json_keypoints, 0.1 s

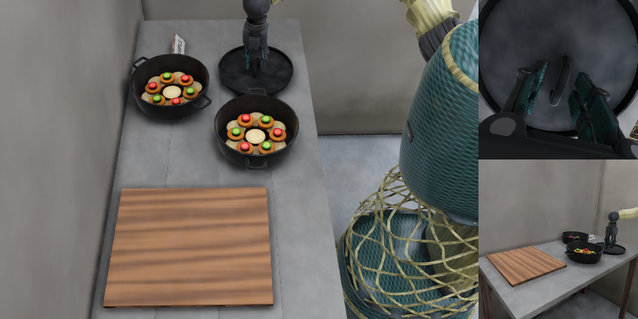R 599 -441 852, -1 0 -100, -98 21 1, 45. Base. Camera 682 923 1993, -1 -63 -78, -100 2 0
{"arm": {"points": [600.3, -441.5, 971.8, 630.9, -448.0, 851.6, 567.7, -434.6, 852.1]}, "base": [0.0, 0.0, 0.000]}

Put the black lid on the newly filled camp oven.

{"arm": {"points": [600.5, -441.1, 971.3, 611.5, -443.4, 851.2, 587.5, -438.3, 851.4]}, "base": [-0.1, 0.0, 0.000]}
